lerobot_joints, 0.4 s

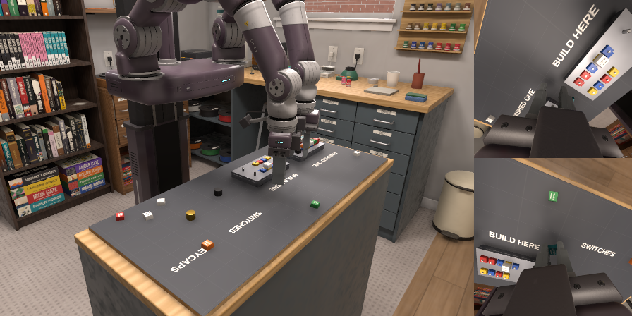R joints -8 46 25 77 -1 31 -21, 511 -129 915, 1 0 -100, 50 -87 1, 17. L joints -19 42 26 86 0 25 -47, 454 55 911, 0 0 -100, -91 -40 0, 27. Torso joints 799. Base. Camera 917 -755 1283, -60 69 -40, 75 66 1
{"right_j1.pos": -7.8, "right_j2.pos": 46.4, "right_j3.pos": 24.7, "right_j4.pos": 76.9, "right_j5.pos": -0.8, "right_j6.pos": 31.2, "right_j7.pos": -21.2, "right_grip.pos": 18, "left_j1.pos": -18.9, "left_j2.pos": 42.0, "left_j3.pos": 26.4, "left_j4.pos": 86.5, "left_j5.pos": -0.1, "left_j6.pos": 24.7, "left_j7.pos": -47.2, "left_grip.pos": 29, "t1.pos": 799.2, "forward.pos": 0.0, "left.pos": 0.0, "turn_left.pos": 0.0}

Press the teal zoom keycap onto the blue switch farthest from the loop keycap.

{"right_j1.pos": -18.8, "right_j2.pos": 37.5, "right_j3.pos": 30.9, "right_j4.pos": 88.6, "right_j5.pos": -0.4, "right_j6.pos": 22.4, "right_j7.pos": -41.6, "right_grip.pos": 0, "left_j1.pos": -2.4, "left_j2.pos": 45.9, "left_j3.pos": 23.9, "left_j4.pos": 80.8, "left_j5.pos": -0.7, "left_j6.pos": 28.8, "left_j7.pos": -35.0, "left_grip.pos": 29, "t1.pos": 799.1, "forward.pos": -0.2, "left.pos": 0.2, "turn_left.pos": 0.0}
